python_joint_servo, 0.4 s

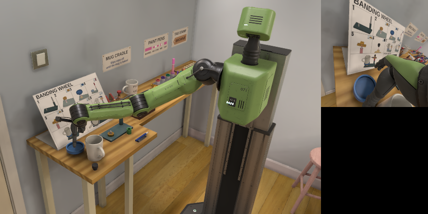R joints 31 47 62 -111 111, 416 -635 86, 6 -11 -99, -77 -64 3, 96, tips 15 -13 123, 23 105 124, 6 106 126, -10 41 66. Torso joints 684. Base. Camera 1210 293 892, -76 -45 -47, -54 84 5
arm.servo_j([0.549, 0.820, 1.082, -1.943, 1.933])
arm.gripper.move(0.096)
arm.move_thumb(0.015, -0.013, 0.123)
arm.move_index(0.023, 0.105, 0.124)
arm.move_middle(0.006, 0.106, 0.126)
arm.move_ring(-0.010, 0.041, 0.066)
torso.move(0.684)
base.move(0.000, 0.000, 0.000)

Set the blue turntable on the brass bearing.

arm.servo_j([0.547, 0.815, 1.070, -1.926, 1.944])
arm.move_ring(-0.010, 0.040, 0.066)
